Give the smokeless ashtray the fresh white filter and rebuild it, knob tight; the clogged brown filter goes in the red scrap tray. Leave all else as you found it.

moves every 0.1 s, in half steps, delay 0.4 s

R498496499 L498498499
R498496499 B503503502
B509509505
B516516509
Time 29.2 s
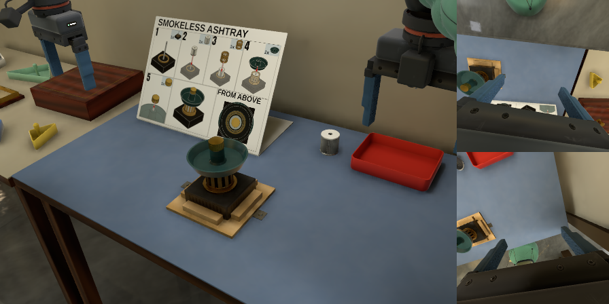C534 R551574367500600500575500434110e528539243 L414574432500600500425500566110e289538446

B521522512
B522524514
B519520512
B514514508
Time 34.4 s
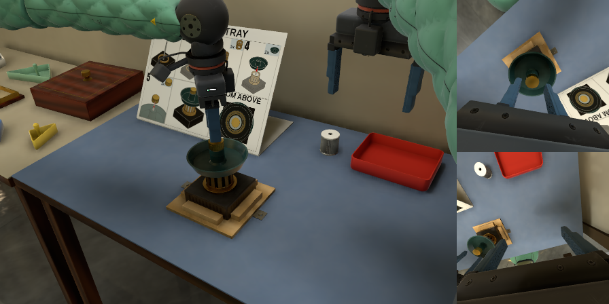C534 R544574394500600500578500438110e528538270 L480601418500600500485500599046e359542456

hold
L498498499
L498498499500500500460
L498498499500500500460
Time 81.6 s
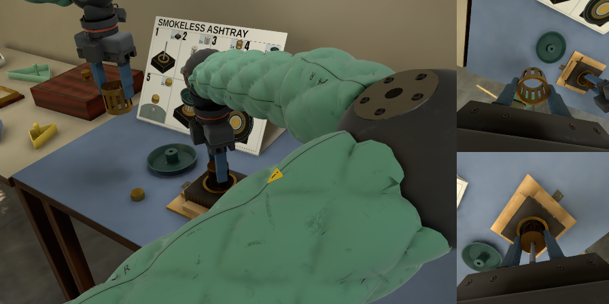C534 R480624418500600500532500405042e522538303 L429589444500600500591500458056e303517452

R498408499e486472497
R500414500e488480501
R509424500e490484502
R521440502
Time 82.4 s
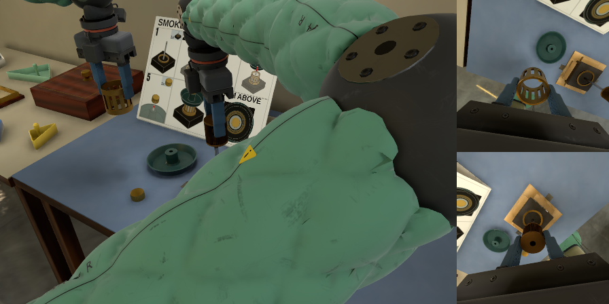C534 R483595419500600500532500405042e518528297 L429589444500600500591500458056e303517452

R602514520e512532522
R602520520e511536526
R600522519e511538530
R597524520e509538536
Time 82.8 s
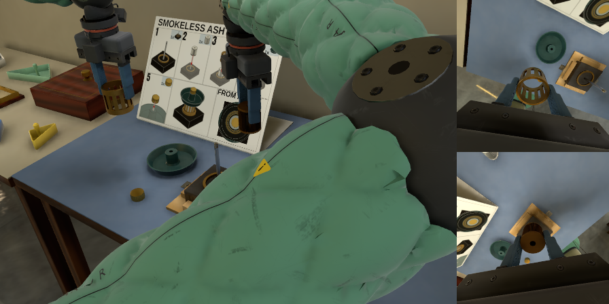C534 R503594424499600500532500405042e521532298 L429589444500600500591500458056e303517452

R599526521e507540539
R597528520e507542544
R597530520e505544547
R597532520e502546555
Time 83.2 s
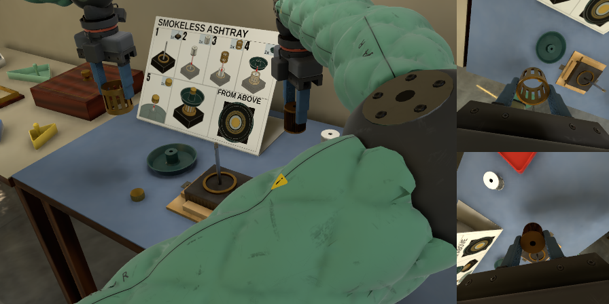C534 R526599428499600500532500405042e523538301 L429589444500600500591500458056e303517451

R595532521e498548557
R595534521e496550565
R595538521
R590540521
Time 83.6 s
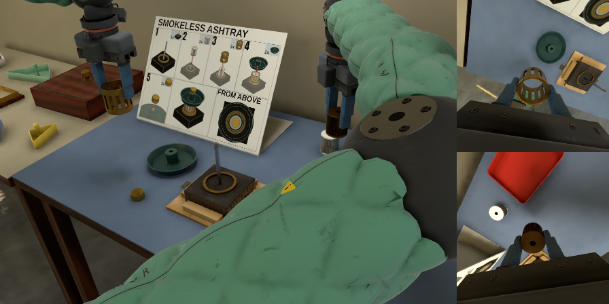C534 R548606433499600499532500405042e524546308 L429589444500600500591500458056e303517451

R579542517
R563540514
R541530507
R519520503
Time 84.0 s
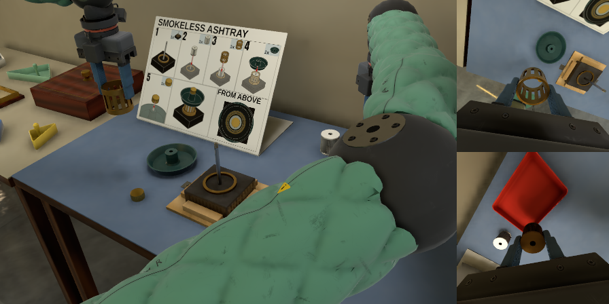C534 R569615438499600499532500405042e524556319 L429589444500600500591500458056e303517451

R504508500
hold
hold
hold
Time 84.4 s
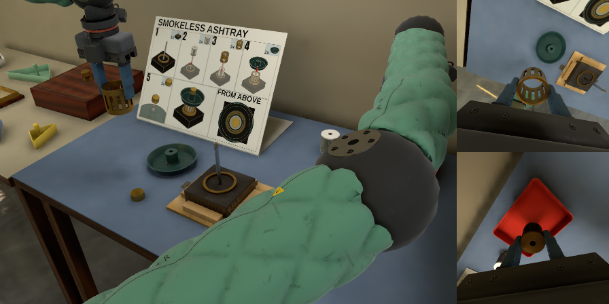C534 R580623440499600500532500405042e523562325 L429589444500600500591500457056e303517451

hold
hold
R496492498
R495492497
hold
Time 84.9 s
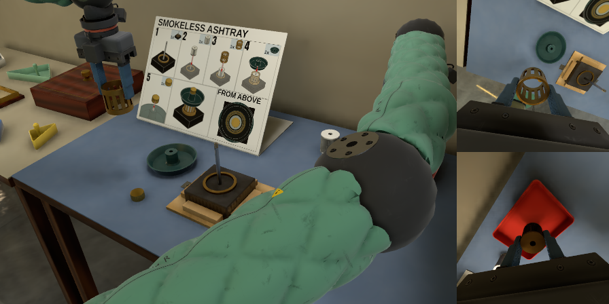C534 R580623440500600500532500405042e523563326 L429589444500600500591500458056e303517451

hold
hold
R498514499
R498530499
R497538496
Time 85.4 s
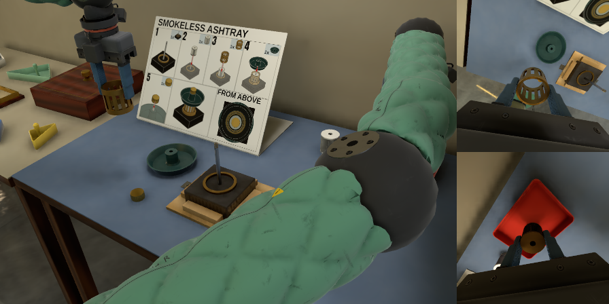C534 R579623440500600500532500405042e523563325 L429589444500600500591500458056e303517451

R497538496
R499528497
R498516499500500500526
R496504498
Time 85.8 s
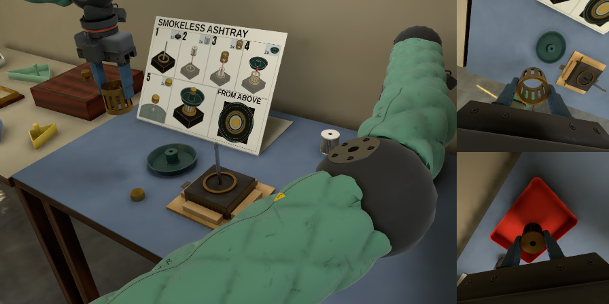C534 R579629440500600500532500405042e524565325 L429589444500600500591500458056e303517451

hold
hold
hold
hold
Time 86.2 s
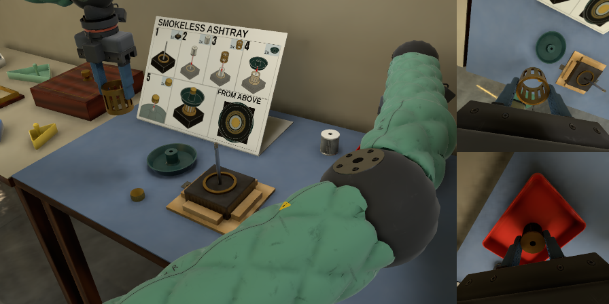C534 R579634440500600500532500405051e525568325 L429589444500600500591500458056e303517451

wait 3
R498478499e486504529
R496458500
R483442507
R467440517
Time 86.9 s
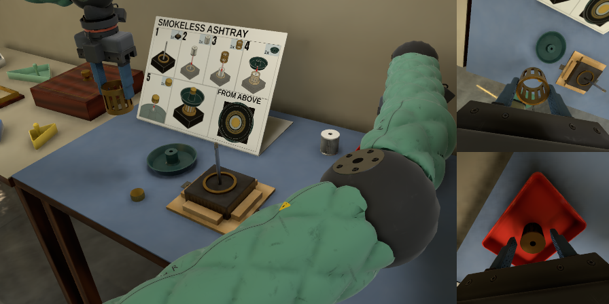C534 R579634440500600500532500405068e525568325 L429589444500600500591500458056e303517451

R441450533
R417468545
R406484553
R409496552e468500554 L498498499
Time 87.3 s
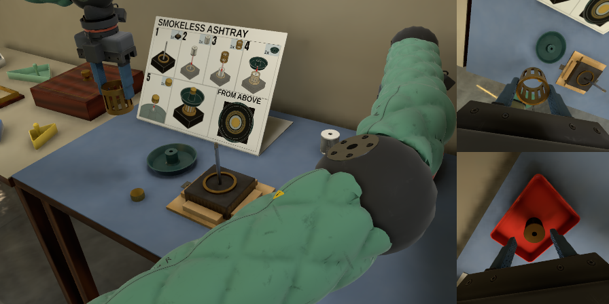C534 R576624442500600500532500405068e522562326 L429589444500600500591500458056e303517451

R418512546
R433522535
R461526519
R483522507
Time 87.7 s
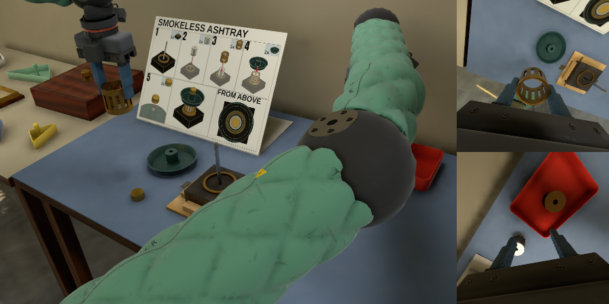C534 R557620453500600500532500405068e518558332 L429589444500600500591500458056e303517451

R496512500
hold
hold
hold
